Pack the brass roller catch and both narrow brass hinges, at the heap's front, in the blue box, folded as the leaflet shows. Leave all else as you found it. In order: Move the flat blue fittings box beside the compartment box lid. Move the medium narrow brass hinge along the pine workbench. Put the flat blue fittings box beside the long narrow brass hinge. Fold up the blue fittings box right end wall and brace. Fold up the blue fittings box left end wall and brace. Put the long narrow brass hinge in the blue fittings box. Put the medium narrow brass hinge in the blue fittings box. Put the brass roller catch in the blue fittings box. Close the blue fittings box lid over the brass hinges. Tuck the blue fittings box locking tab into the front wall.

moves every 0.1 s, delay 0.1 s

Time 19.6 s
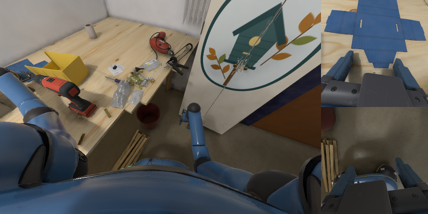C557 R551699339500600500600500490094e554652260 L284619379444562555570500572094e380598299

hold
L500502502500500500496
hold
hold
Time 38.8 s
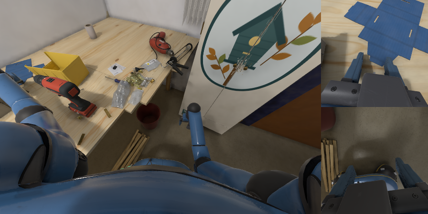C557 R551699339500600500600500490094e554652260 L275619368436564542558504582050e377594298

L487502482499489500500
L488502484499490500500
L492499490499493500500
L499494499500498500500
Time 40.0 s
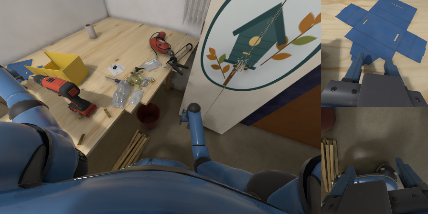C557 R551699339500600500600500490094e554652260 L277615374439565545563505577049e376588300

hold
hold
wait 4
B501503500
B503508500
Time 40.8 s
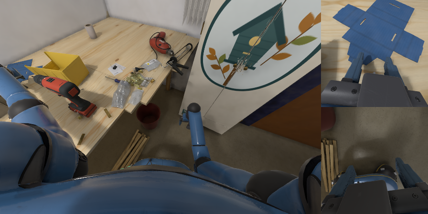C557 R551699339500600500600500490094e554652260 L277615375439565546564505577049e376587301

L499501500 B504511500
B503508500
hold
hold
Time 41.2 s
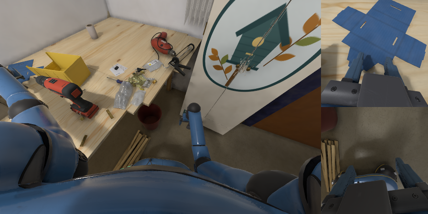C557 R552699338500600500600500490094e555652259 L277616375440565546564505577049e377587300

hold
hold
hold
L499501500
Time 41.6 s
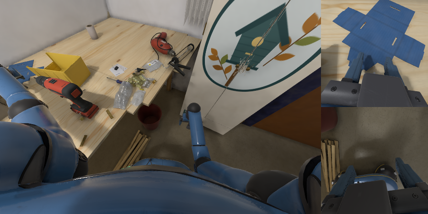C557 R551699339500600500600500490094e553652260 L277615375439565546564505577049e376587301

hold
hold
hold
hold
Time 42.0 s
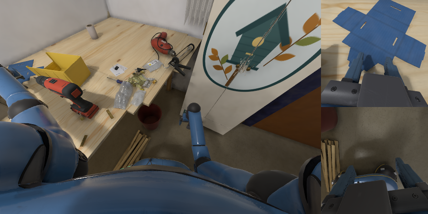C557 R551699339500600500600500490094e554652260 L277615375439565546564505577049e376587301

hold
hold
hold
hold
L504502505500500501494
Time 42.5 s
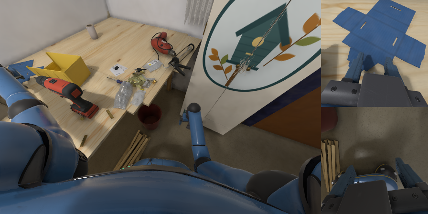C557 R551699339500600500600500490094e554652260 L277615375439565546564505577049e376587301

L509505511500499502500
L510507513
L508506512501499501505
L505506507
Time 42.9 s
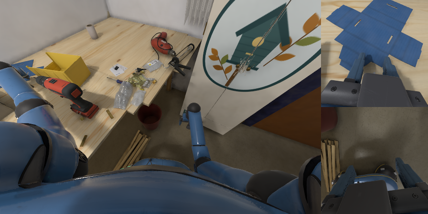C557 R551699339500600500600500490094e554652259 L280617379438564545563506578043e379589302

L501507501500500501500
L497505495500499501500
L494503490500497500500
L491503486500496499500
